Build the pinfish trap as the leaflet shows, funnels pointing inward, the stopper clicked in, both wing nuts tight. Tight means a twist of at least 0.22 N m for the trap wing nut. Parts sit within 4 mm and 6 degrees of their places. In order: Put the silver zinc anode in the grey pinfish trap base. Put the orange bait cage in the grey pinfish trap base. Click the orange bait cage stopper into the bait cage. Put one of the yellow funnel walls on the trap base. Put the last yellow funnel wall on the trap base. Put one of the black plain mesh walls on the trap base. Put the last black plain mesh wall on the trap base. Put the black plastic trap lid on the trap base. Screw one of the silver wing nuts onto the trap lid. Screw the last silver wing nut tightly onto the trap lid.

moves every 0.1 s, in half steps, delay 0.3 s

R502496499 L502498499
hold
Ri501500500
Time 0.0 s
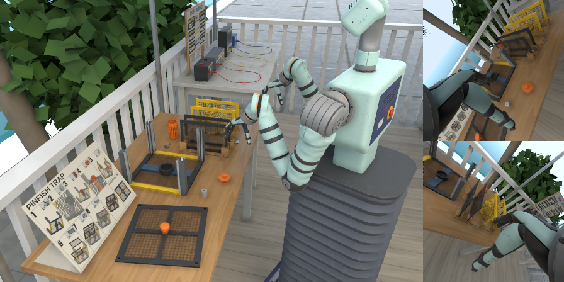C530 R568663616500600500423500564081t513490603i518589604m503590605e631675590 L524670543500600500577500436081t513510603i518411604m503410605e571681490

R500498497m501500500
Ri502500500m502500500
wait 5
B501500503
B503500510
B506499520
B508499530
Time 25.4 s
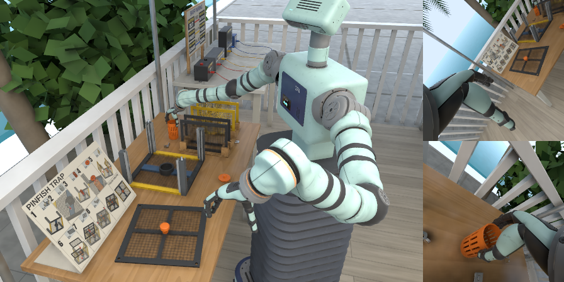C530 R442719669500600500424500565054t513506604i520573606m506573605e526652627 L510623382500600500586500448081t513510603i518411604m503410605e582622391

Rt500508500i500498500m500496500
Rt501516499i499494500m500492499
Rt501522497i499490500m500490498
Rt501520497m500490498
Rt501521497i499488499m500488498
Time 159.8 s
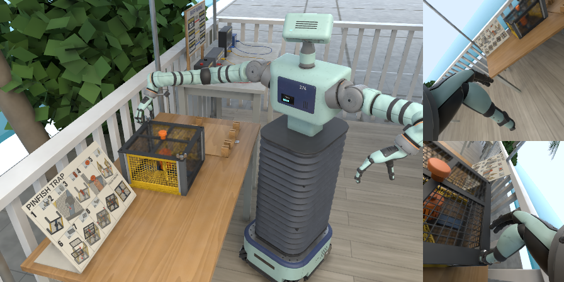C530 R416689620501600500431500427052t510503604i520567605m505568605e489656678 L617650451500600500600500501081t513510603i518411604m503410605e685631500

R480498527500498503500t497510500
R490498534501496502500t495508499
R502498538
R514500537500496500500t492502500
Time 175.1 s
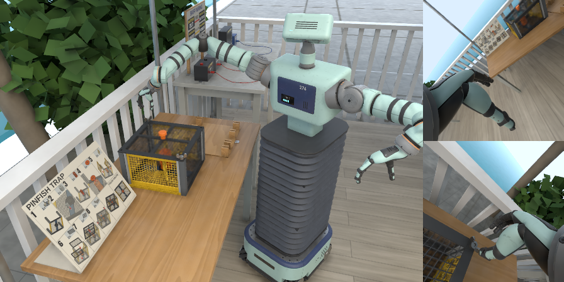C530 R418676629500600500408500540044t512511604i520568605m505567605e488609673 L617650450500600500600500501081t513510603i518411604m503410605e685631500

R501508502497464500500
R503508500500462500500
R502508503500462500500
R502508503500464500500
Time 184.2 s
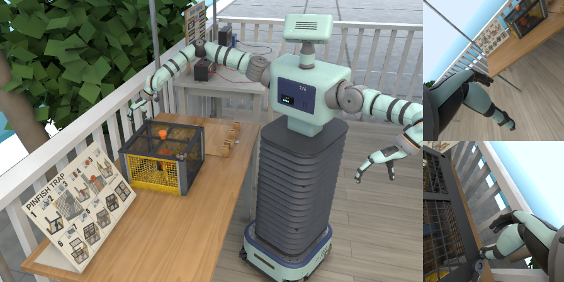C530 R407690624500600500404500473043t513511604i520568605m505567605e485616670 L617650450500600500600500501081t513510603i518411604m503410605e685631500

R498498514t498500500
R499498516
R501498516t496501500
R501498516t495501500
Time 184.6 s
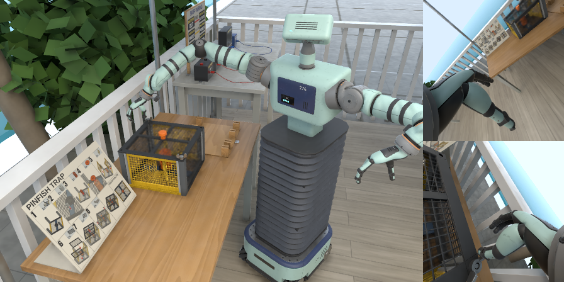C530 R406690626500600500404500473045t515510604i520568605m505567605e485616670 L617650450500600500600500501081t513510603i518411604m503410605e685631500

R502498513t493501500
hold
Rt491500500
hold
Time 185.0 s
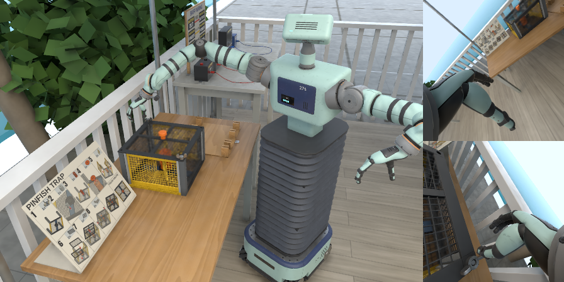C530 R406690627500600500404500474044t517511604i520568605m505567605e486616671 L617650450500600500600500501081t513510603i518411604m503410605e685631500

Rt490499500
Rt490499499
Rt489499499
hold
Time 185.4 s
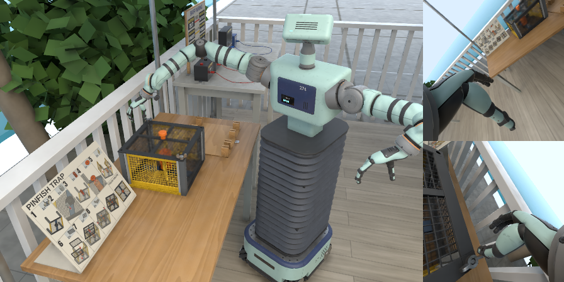C530 R406689627500600500404500474043t516512605i520568605m505567605e486616671 L617650450500600500600500501081t513510603i518411604m503410605e685631500

Rt489498499
hold
hold
hold
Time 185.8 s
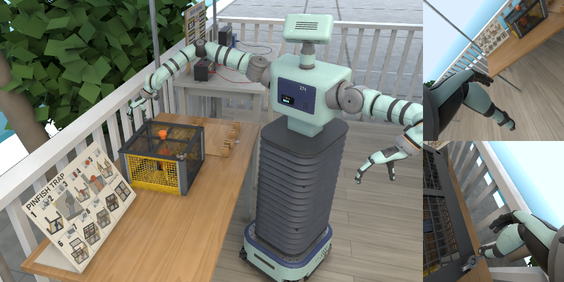C530 R406689627500600500403500474043t514512605i520568605m505567605e486616671 L617650450500600500600500501081t513510603i518411604m503410605e685631500

R501500504t495503499i500496500m500497500
R500500500t498505499i500495500m500496500
R502498496t500505500i500495500m500496500
R503492493t501500500i500500501m501500500
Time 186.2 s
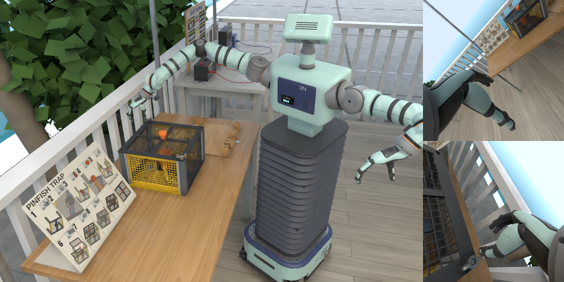C530 R406689627500600500403500474042t513512605i520567605m505567605e485616671 L617650450500600500600500501081t513510603i518411604m503410605e685631500

R503478493t502509499i500496500m500496500
R505468497500498500500t502521495i499489498m500490498
R510472500500492500500t500501500i500497499m500499500
R513484501500488500500t499493501i500502500m500501501
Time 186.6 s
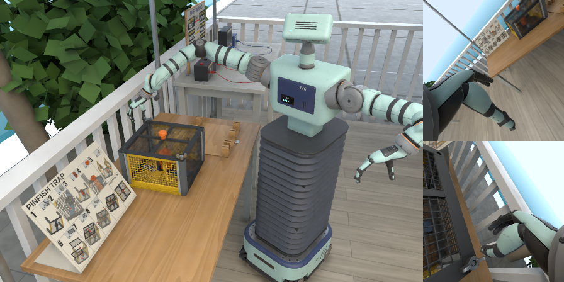C530 R406689626500600500404500473035t512516604i520563606m505564605e485615671 L617650451500600500600500501081t513510603i518411604m503410605e685631500

R513494505500486500500
R515498507500484500500t500495501
R516498506500482500500
R517496503500482500500
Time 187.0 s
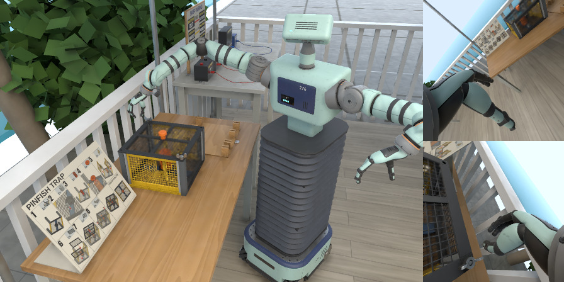C530 R408684626500600500405500467026t513521604i520559605m505560605e487614674 L617650450500600500600500501081t513510603i518411604m503410605e685631500

R517496503500484500500
R516498506500484500500
R516498506499482498500
R516498506499482498500
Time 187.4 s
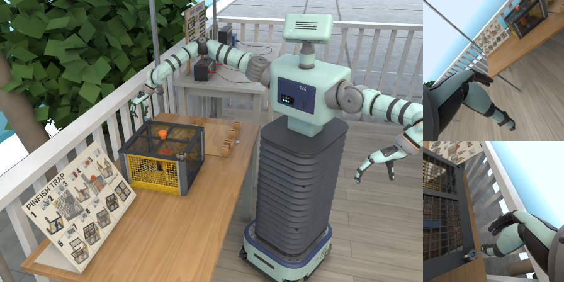C530 R411684626500600501411500455030t513518605i520560605m505560605e489614677 L617650450500600500600500501081t513510603i518411604m503410605e685631500

R516498506500484500500
R516498506500484500500
R517498503500484500500
R515498504500484500500
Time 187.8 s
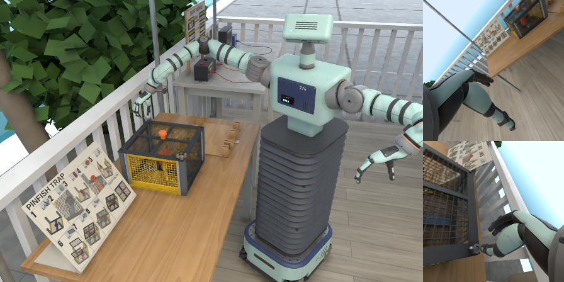C530 R415684628500600500417500444030t513518605i520560605m505560605e491614680 L617650450500600500600500501081t513510603i518411604m503410605e685631500

R513498505500486500500
R511496505499490498500
R507496503499494498500
hold
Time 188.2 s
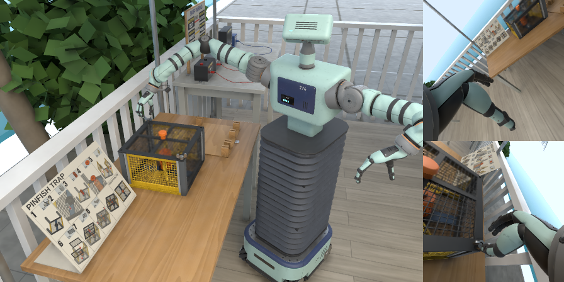C530 R418685628500600501425500434030t513518605i520560605m505560605e492614682 L617650450500600500600500501081t513510603i518411604m503410605e685631500

hold
R503508500t500504500i500498500m500497500
R504520502t500505500i500496500m500495500
R501520502
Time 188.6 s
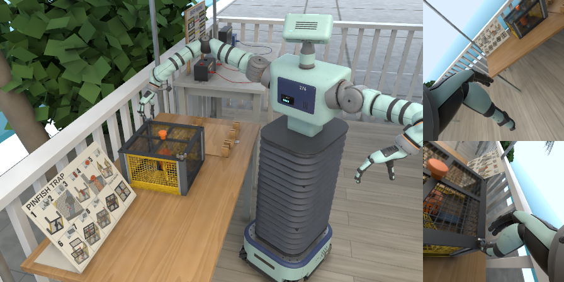C530 R419685629500600500427500431030t513518605i520560605m505560605e492614682 L617650450500600500600500501081t513510603i518411604m503410605e685631500

R501514502t500501500i500501500m500499500
R501508502t501509498i500497499m500496498
R501504502t500501500i500498500m500499500
Rt500505499i500498500m500497499
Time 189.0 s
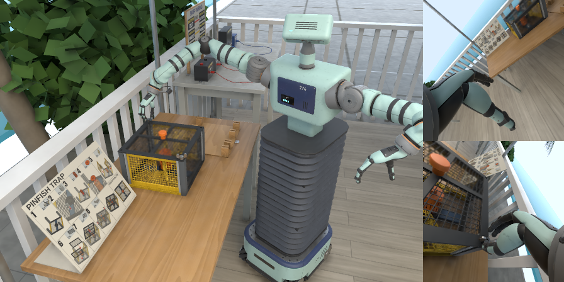C530 R419689628500600500427500431022t513522605i520557605m505556605e491615681 L617650450500600500600500501081t513510603i518411604m503410605e685631500

Rt500506498i500498500m500496499
R503496500498514501500t499497501i500500501m500501501
R502496499498530501500t499495501m500503501
R500498500500538500500t499494501
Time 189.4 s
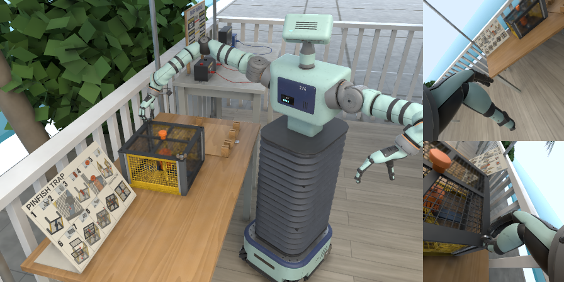C530 R419690629500600500427500431015t513527604i520555605m505553605e491616681 L617650450500600500600500501081t513510603i518411604m503410605e685631500

R500498500500538500500t500498500
R500496500500538500500
R500496500500538500500
R500496500500538500500
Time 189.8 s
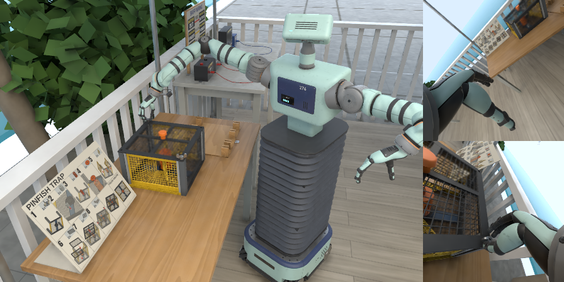C530 R419690628500600500414500449020t512523604i520556606m505555605e491615681 L617650450500600500600500501081t513510603i518411604m503410605e685631500

R500496500500538500500
R502498499501538502500t501501500e489496481
R502498499501538502500t502502500m500499500
R500498500500538500500
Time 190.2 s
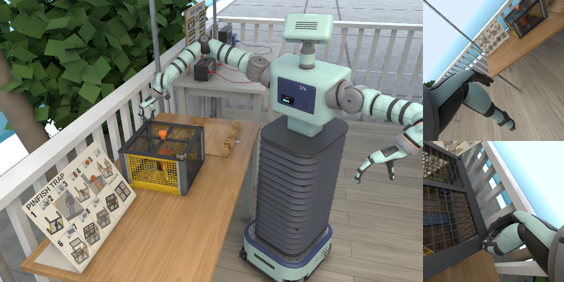C530 R418690628500600500403500475021t512522604i520556606m505556605e490615680 L617650450500600500600500501081t513510603i518411604m503410605e685631500

R500498500500540500500t505503500
R500498500500540500500t506504500m499497499
R500498500500536500500
R500498500500522500500t508505500
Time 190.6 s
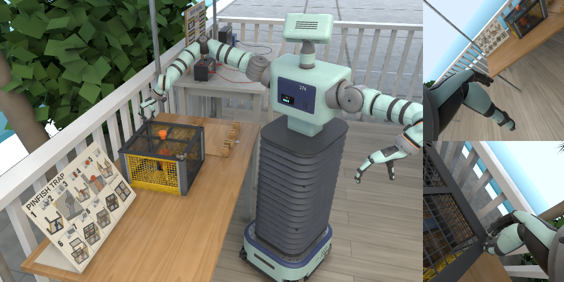C530 R418690628500600500400500504022t509521604i520556606m506557606e488614676 L617650450500600500600500501081t513510603i518411604m503410605e685631500

Rm499496499
Rt509505500
Rt510506499
R501498502499504498500t511506499m499495498
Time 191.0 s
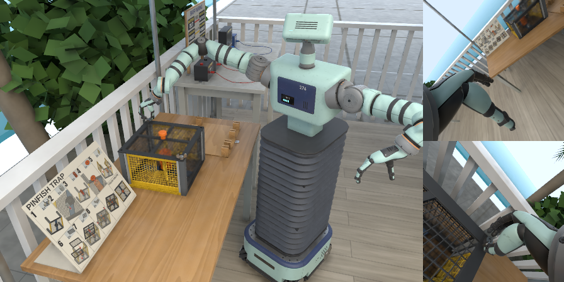C530 R418690628500600500403499524022t508521605i520556606m506557606e487614673 L617650450500600500600500501081t513510603i518411604m503410605e685631500

R501498502500516500500
R500498500500528500500t512506499
R500498500500534500500t512507498m499494498e487496468
R500498500500536500500
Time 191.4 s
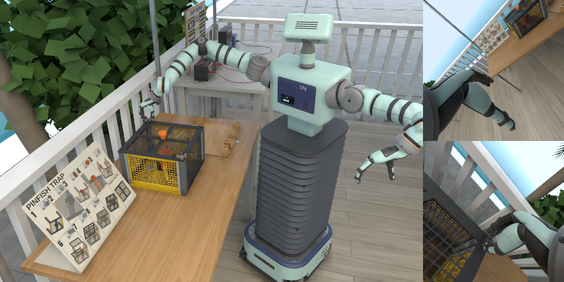C530 R418690628500600500404500529022t510522605i520556606m506557606e486614672 L617650451500600500600500501081t513510603i518411604m503410605e685631500

R498498501500536500500t513507498
R498498501500534500500t513508498m499493497
R500498500500522500500t514509498
Rt515509498
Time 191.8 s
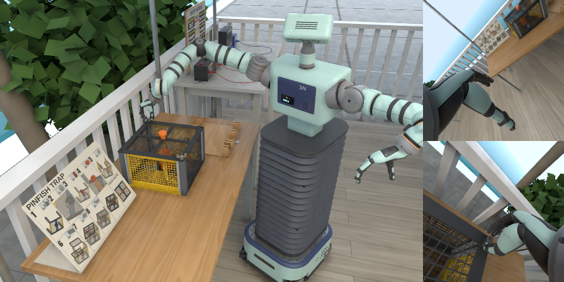C530 R418690628500600500414500551022t509521604i520556606m506557606e484614666 L617650450500600500600500501081t513510603i518411604m503410605e685631500

Rt516510498m498492498
Rm498492497
R500498500500500500500t517507498i500503500m498494498
R502498499500488500500t518501498i500508500m497501498
R503498500499474498500t519494498i500513499m497508498
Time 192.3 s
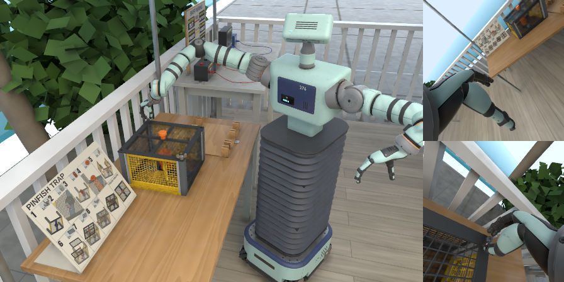C530 R417690628500600501419499558022t509522604i520556606m507557606e483614664 L617650451500600500600500501081t513510603i518411604m503410605e685631500

R503498500499466498500t520486498i500516499m496516498
R502496499497466500500t519477499i500517500m496522499
R503494500500466500500t506480499i500512500m499518500
R502490503500466500500t490489501m502509501
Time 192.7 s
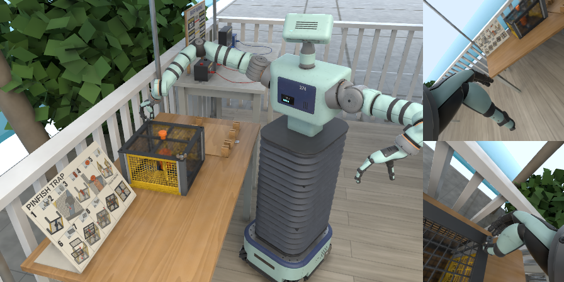C530 R418690629500600501411500546034t515518604i520566605m505562604e485614669 L617650451500600500600500501081t513510603i518411604m503410605e685631500

R502476503500478500500t487497501m503502501
R502458503t488501501
R502436503499502498500t492501501
R503418500497504500500t496501500
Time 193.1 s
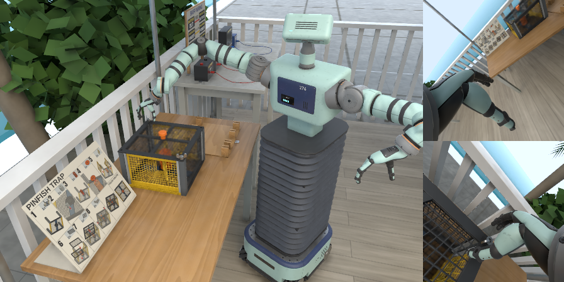C530 R418688628500600501402500521072t520497604i520580605m504582605e487613674 L617650450500600500600500501081t513510603i518411604m503410605e685631500

R503414500500506500500
R501418502500506500500
R501436502500506500500
R501456502
